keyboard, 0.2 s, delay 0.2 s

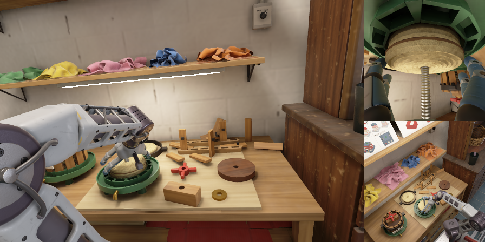R -245 355 705, -39 72 58, -83 0 -56, 126, tips 18 -80 143, 18 83 141, -18 80 144, -18 -79 144. Base. Camera 458, -3 31 95, 99 11 0

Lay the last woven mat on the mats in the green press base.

> a10 r29 w17 k4 e1 l1
